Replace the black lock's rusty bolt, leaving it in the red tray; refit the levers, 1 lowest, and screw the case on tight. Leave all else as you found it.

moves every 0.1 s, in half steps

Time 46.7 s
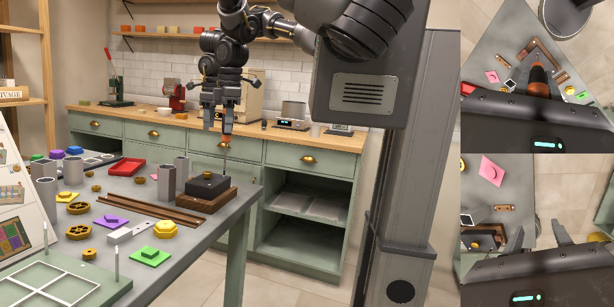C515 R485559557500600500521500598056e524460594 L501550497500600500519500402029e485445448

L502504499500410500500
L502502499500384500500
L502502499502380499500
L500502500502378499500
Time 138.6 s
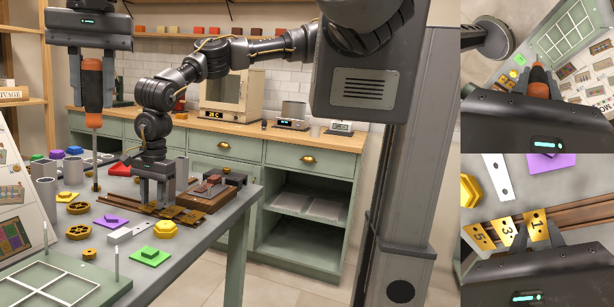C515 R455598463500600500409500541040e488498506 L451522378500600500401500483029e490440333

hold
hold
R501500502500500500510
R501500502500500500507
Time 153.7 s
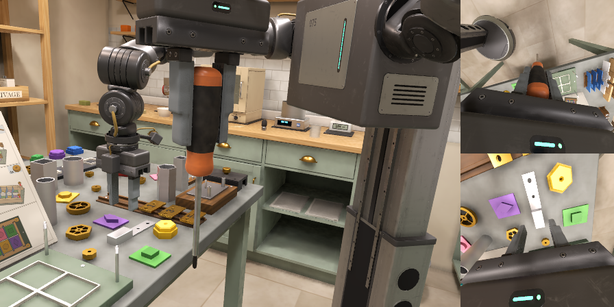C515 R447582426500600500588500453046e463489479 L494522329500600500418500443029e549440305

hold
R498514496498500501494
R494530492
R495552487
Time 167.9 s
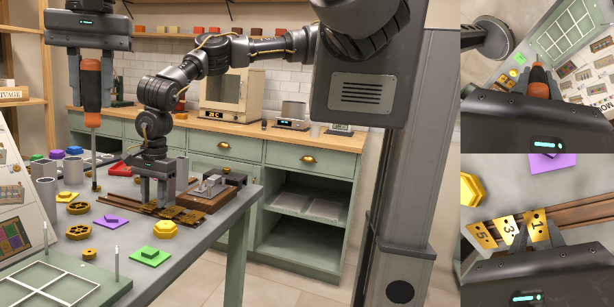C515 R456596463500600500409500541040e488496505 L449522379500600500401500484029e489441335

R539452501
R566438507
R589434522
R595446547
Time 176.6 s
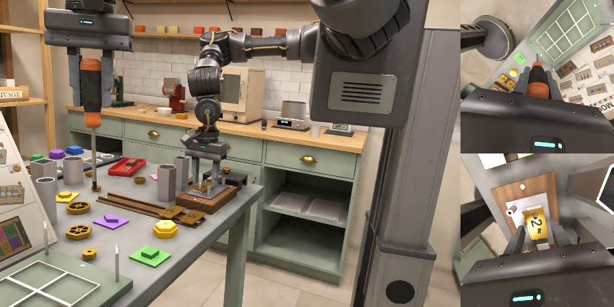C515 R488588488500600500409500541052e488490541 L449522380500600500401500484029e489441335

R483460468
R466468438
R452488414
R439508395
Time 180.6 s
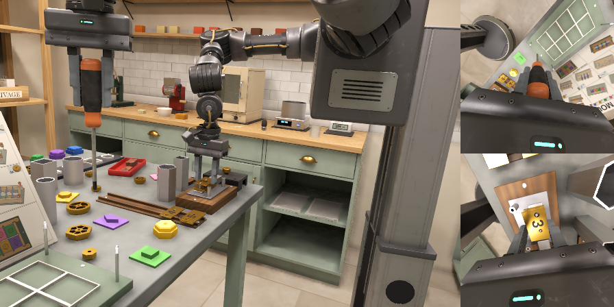C515 R489586488500600500409500541042e489489542 L449522380500600500401500484029e489440335

R500506500
R500512500
R500516500
R500514500
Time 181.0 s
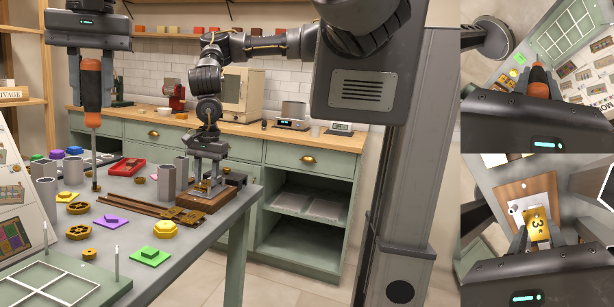C515 R489589488500600500409500541042e489491542 L449522379500600500401500484029e489440335

hold
hold
hold
R500502500500500500510
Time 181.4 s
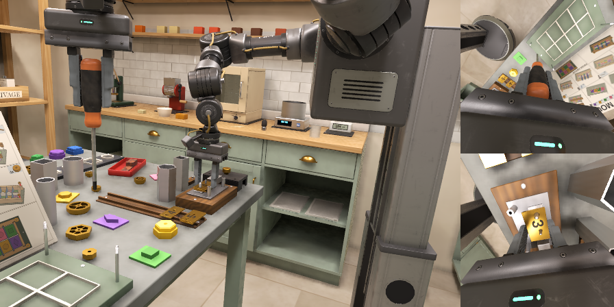C515 R489589488500600500409500541042e489491542 L449522380500600500401500484029e489440335

R500502500500500500506
hold
hold
hold
hold
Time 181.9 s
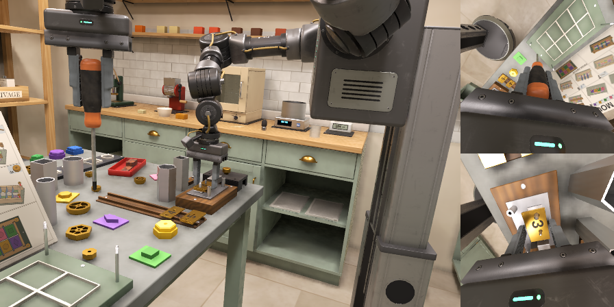C515 R489590488500600500409500541048e489492542 L449522380500600500401500484029e489440335

R501494502
R501488502
R498476494
R491464484
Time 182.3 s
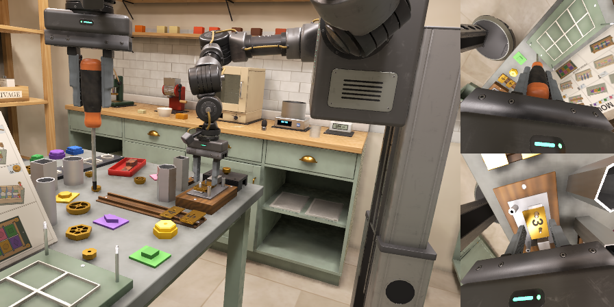C515 R488586488500600500409500541048e488490542 L449522380500600500401500484029e489440335

R478462463
R463472435
R448492411
R438512398
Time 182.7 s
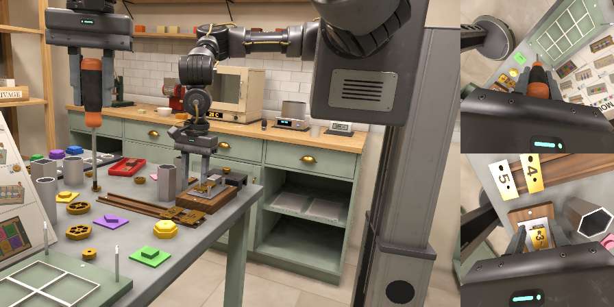C515 R480582474500600500409500541048e486486530 L449522380500600500401500484029e489440335

R441534403
R449552417
R465560445
R479558470
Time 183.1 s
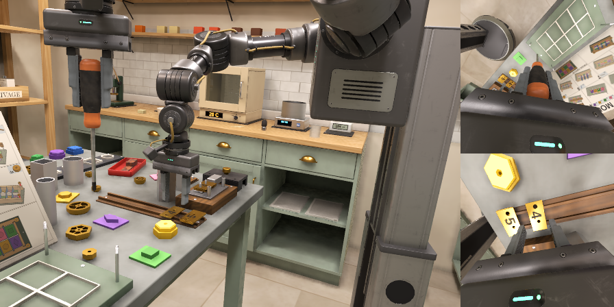C515 R470593458501600501409500541048e487493510 L449522379500600500401500484029e489440335

R491546489
R497530499
R501516502
hold
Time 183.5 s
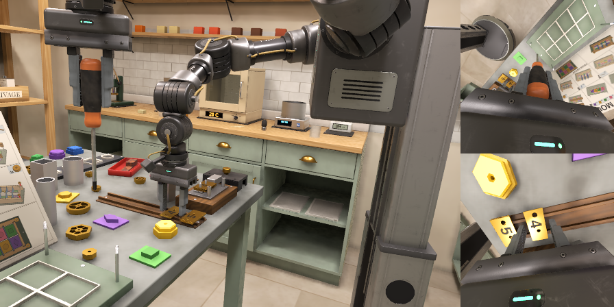C515 R470598457500600500409500541048e488498507 L449522380500600500401500484029e489440335

R500500500
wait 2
R501500502500500500460
R501500502500500500460
R500500500500500500460
hold
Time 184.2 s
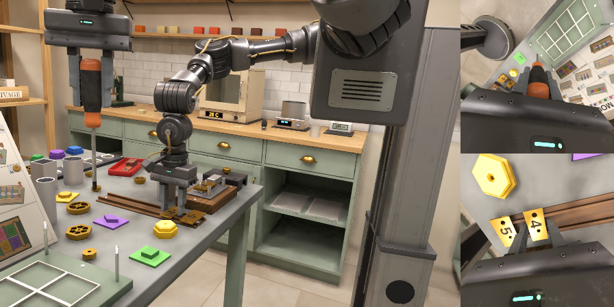C515 R470598457500600500409500541035e488499507 L449522380500600500401500484029e489440335

R500500500500500500465
hold
R501498502
R501492502
R504482505
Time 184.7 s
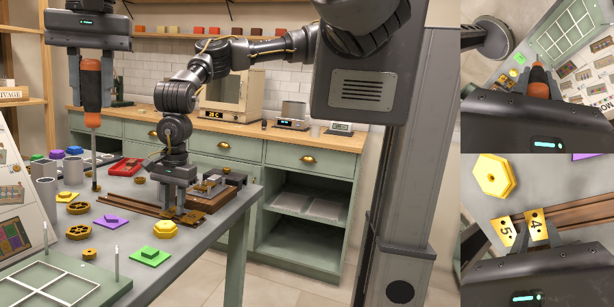C515 R470598458500600500409500541035e488498507 L449522379500600500401500484029e489440335

R511462515
R521444530
R535434553
R548434573
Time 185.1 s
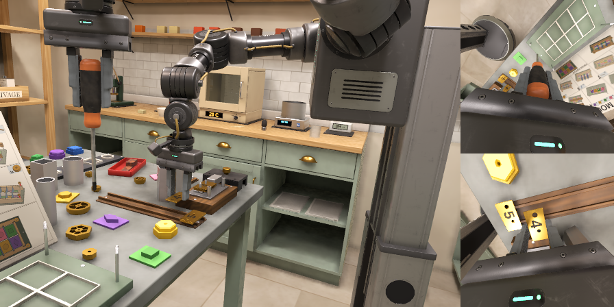C515 R474588463499600500409499541035e486491516 L449522379500600500401500484029e489440335

R553452593e500458600
R557476602
R552498593
R542514576
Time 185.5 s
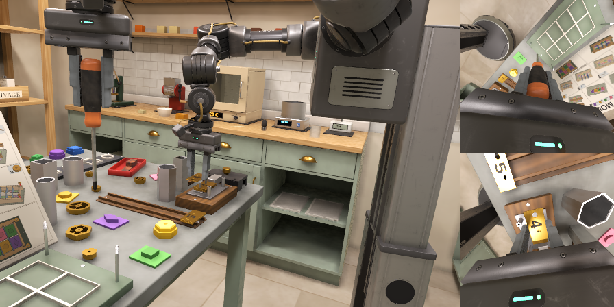C515 R484581483499600500409500541035e487485537 L449522380500600500401500484029e488440335

R526522548
R513524521
R504518505
R503510501
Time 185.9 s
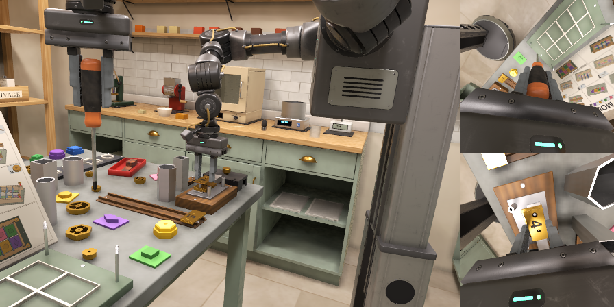C515 R488586489500600500409500541035e489489543 L449522380500600500401500484029e488440335

R500504500
hold
hold
hold
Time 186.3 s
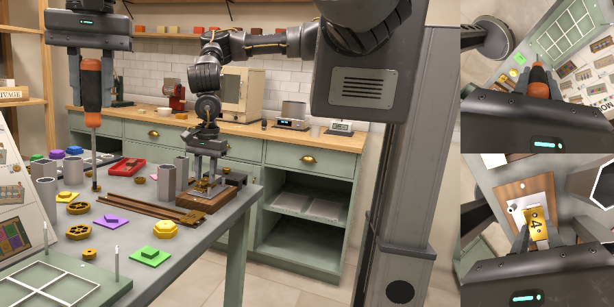C515 R488586489500600500409500541035e489489543 L449522380500600500401500484029e488440335

hold
R500504500 Le504508500
R500510500
R501512502
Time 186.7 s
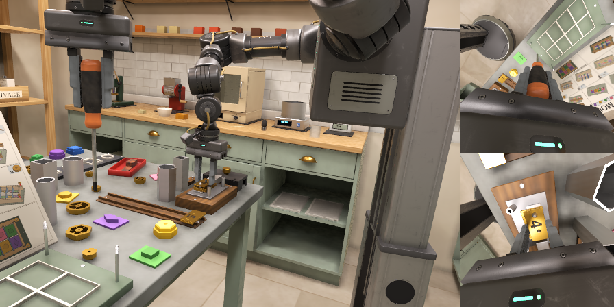C515 R488588489500600500409500541035e489491543 L449522380500600500401500484029e489441335

R500510500
hold
R500502500
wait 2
R500502500500500500514
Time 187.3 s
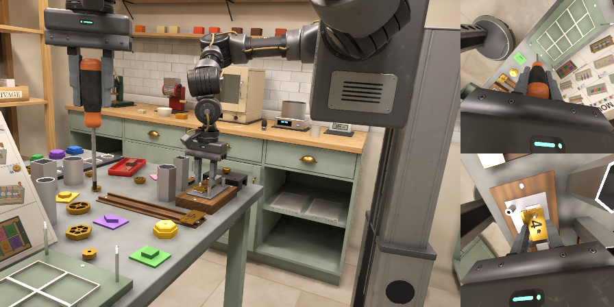C515 R488589489500600500409500541035e489492543 L449522380500600500401500484029e489441335

hold
hold
hold
R501498502
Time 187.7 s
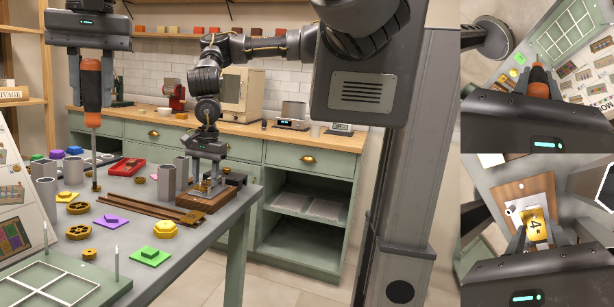C515 R488589489500600500409500541048e489492542 L449522380500600500401500484029e489441335

R501490502
R499478492
R497464477
R493466451
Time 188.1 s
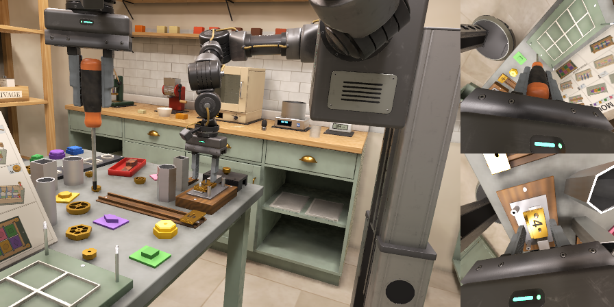C515 R487584486500600500409500541049e488489541 L449522380500600500401500484029e489441335

R485476417
R484494392
R484512377
R489532385
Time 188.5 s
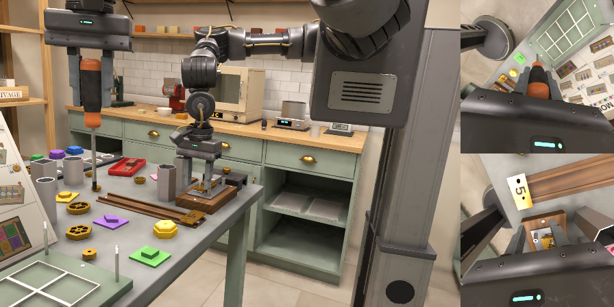C515 R484584463500600500409500541049e486489522 L449522379500600500401500484029e489441335

R495548403
R499556434
R500556463
R499546487
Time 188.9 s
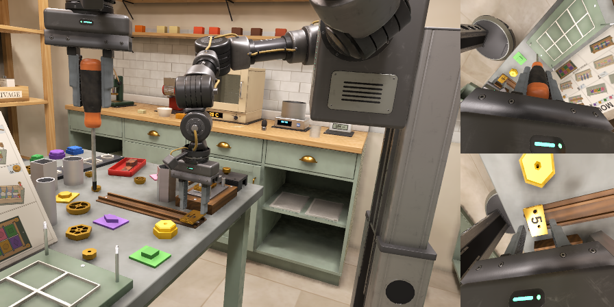C515 R484595451500600501409500541049e488497505 L449522379500600500401500484029e489441335

R499528498
R500514500
hold
hold
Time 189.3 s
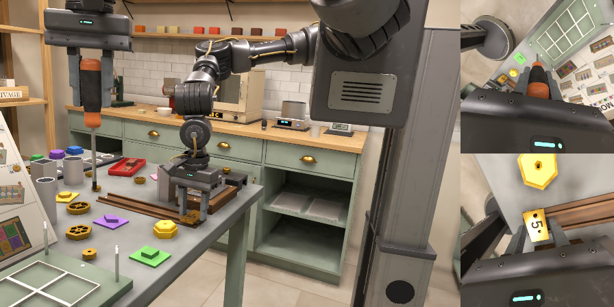C515 R484598451500600500409500541049e489500504 L449522380500600500401500484029e489441335

hold
R501500502500500500460
R501500502500500500460
R501500502500500500460
R500500500500500500461
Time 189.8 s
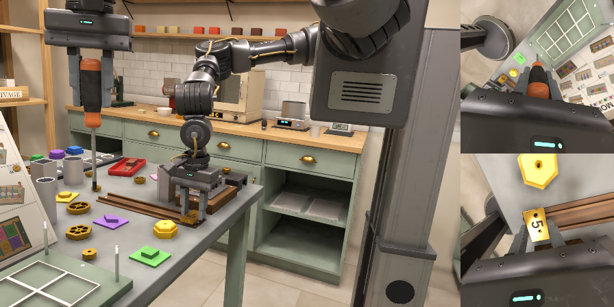C515 R484598451500600500409500541039e489500504 L449522380500600500401500484029e489441335

hold
hold
R501494502
R502486504
R501470517
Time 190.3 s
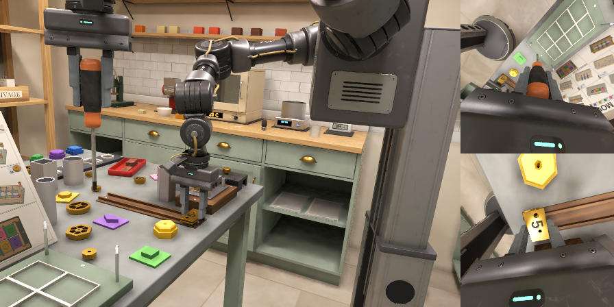C515 R484596451500600500409500541039e488499505 L449522379500600500401500484029e489441335

R498448538
R501432566
R507432595
R513452616e496456612
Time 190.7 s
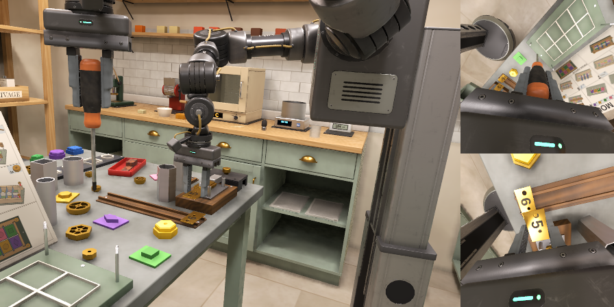C515 R484584463500600500409500541039e486490519 L449522379500600500401500484029e489441335

R520476626e506472621
R523500614e513490611
R520516585e515504583
R512524549500502500500
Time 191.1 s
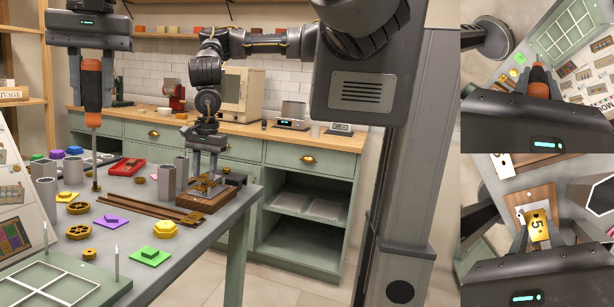C515 R488583486500600500409500541039e488487540 L449522380500600500401500484029e489441335

R505528522
R502524504
R500518500
R501512502
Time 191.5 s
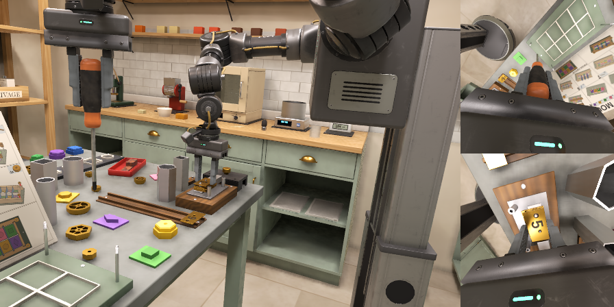C515 R488588488500600500409500541039e489491543 L449522379500600500401500484029e489441335

hold
hold
hold
R501502502500500500510
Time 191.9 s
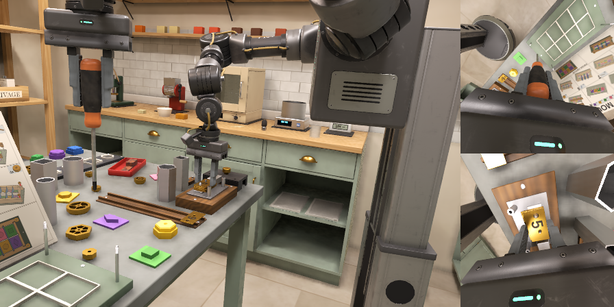C515 R488588488500600500409500542039e489491543 L449522379500600500401500484029e489441335

R501502502500500500509
hold
hold
R500498500
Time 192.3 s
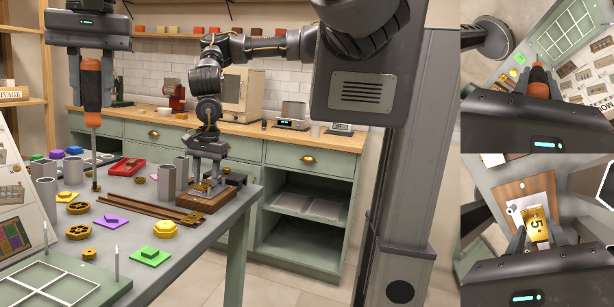C515 R488588489500600500409500542048e489491543 L449522380500600500401500484029e489441335

R500490500
R500482496
R497472482
R493468462
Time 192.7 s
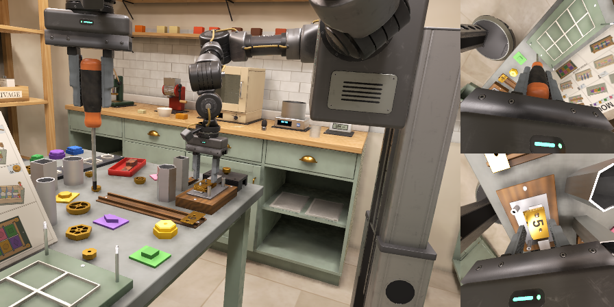C515 R488584486500600500409500542048e488489542 L449522380500600500401500484029e489441335

R488474429
R483488401
R482508382
R486526382
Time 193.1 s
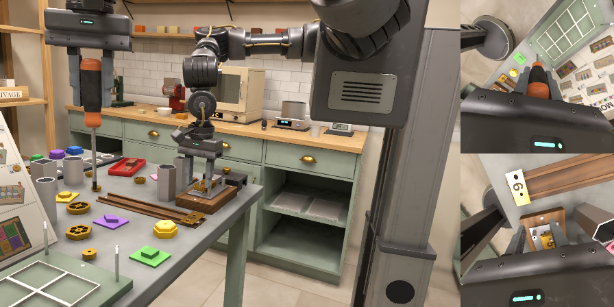C515 R484583466500600500409500542048e486488524 L449522379500600500401500484029e489441335

R491546400
R498558421
R500560452
R500550478
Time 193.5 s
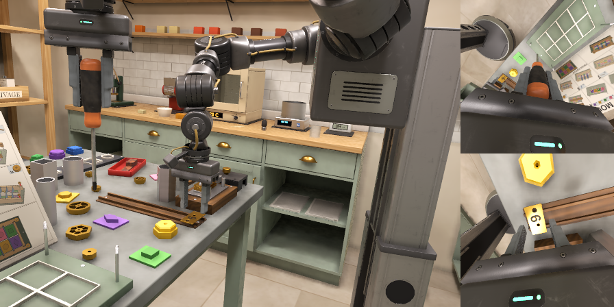C515 R484594451500600500409500542048e488497506 L449522379500600500401500484029e489441335

R500534494
R500520500
hold
R501504502
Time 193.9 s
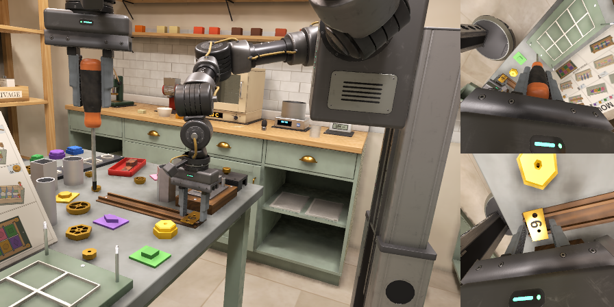C515 R484598451500600500409500542048e489501504 L449522380500600500401500484029e489441335

hold
hold
hold
R500498500500500500460
R500498500500500500460
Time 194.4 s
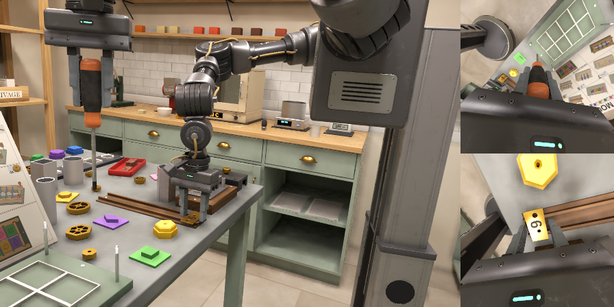C515 R484598451500600500409500542038e489501504 L449522380500600500401500484029e489441335

R500500500500500500460
R501500502500500500490
R501496502500498500490
R502488504500498500490
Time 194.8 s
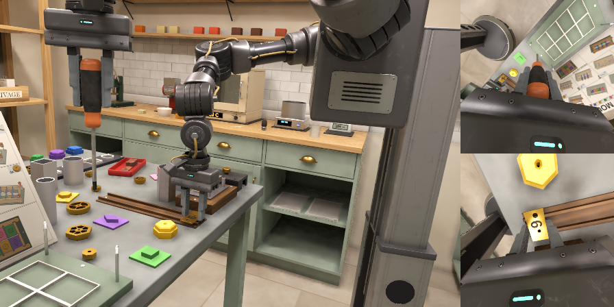C515 R484598451500600500409500541036e489500505 L449522379500600500401500484029e489441335

R500470515
R498448533
R501432560
R504430587
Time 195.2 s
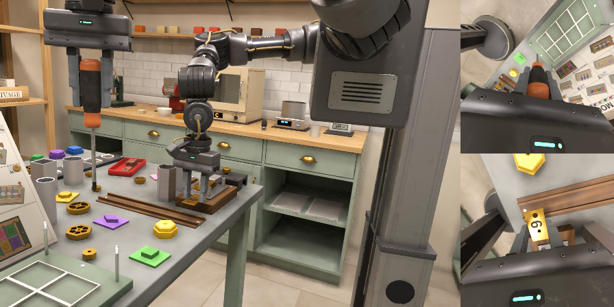C515 R484587460499600500409499541036e487494512 L449522379500600500401500484029e489441335

R511446610
R518470622e504468615
R520494617e512486608
R517512595e515498589
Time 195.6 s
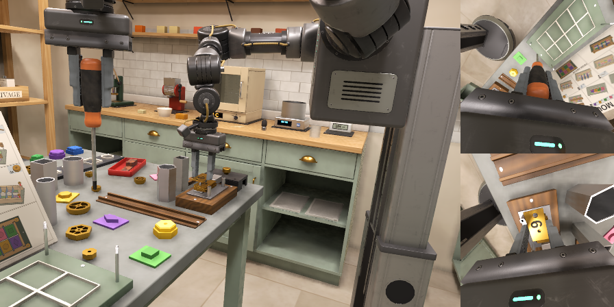C515 R487582483499600500409500541036e487487536 L449522380500600500401500484029e489440335

R514522559
R507526527
R502524506
R500518500
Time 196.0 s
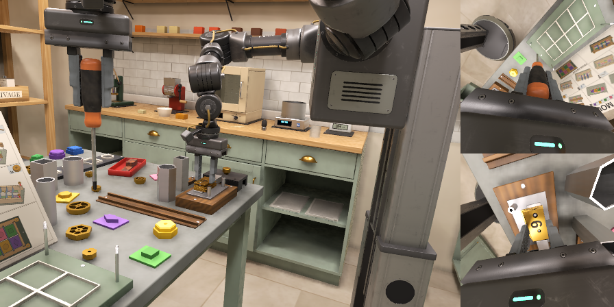C515 R488587489500600500409500541036e489490543 L449522379500600500401500484029e489441335

R500510500
hold
hold
hold
hold
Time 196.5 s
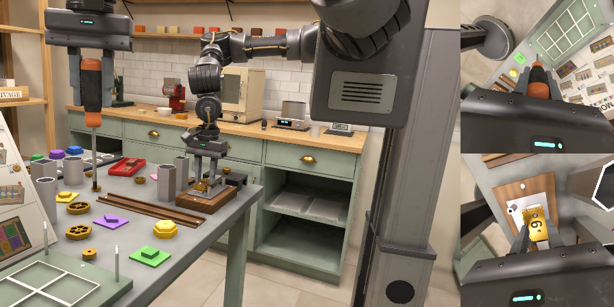C515 R488587489500600500409500541036e489491543 L449522380500600500401500484029e489441335

R501502502500500500511
hold
hold
hold
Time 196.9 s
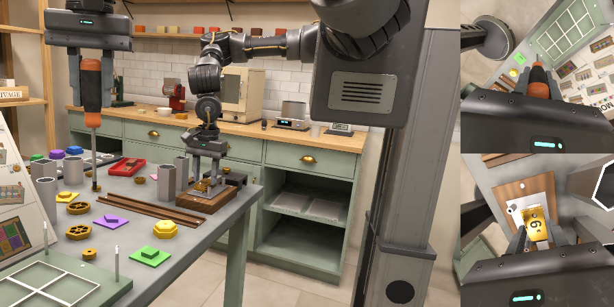C515 R488587489500600500409500541047e489491543 L449522380500600500401500484029e489441335

R500494500
R500484500
R502470504500504500500
R504458509500512500500
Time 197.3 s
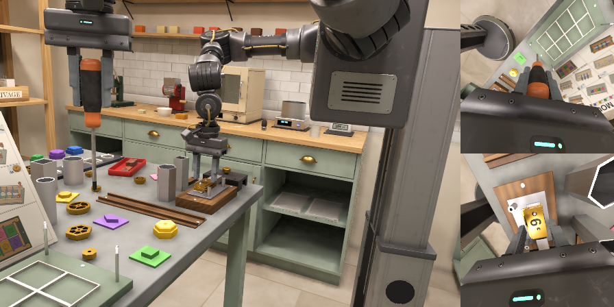C515 R488584489500600500409500542047e489488543 L449522379500600500401500484029e489441335

R508456520500524500500
R514468535500540500500e510476535
R520484548500552500500e510468541
R523494555500560500500e515476548
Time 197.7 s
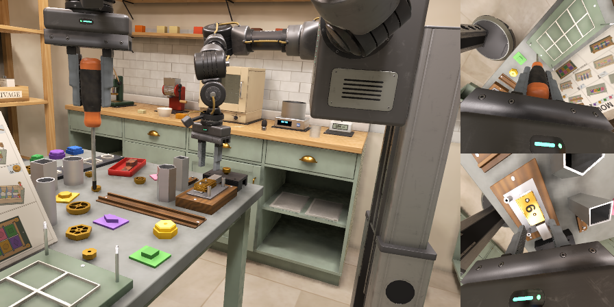C515 R491577496499600500423500564047e490482550 L449522379500600500401500484029e489440335

R524500557499564498500e520492553
R521498556499566498500
R524500557500564500500
R524500559500564500500
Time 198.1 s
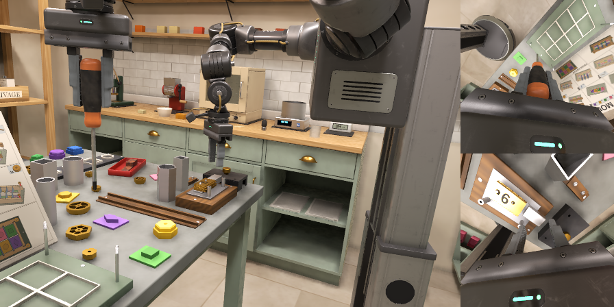C515 R495577507500600500460500591047e495481562 L449522380500600500401500484029e489440335

R524500557500564500500
R524500557500566500500
R524500557502564499500
R521502556502564499500e536496550 Le502500499
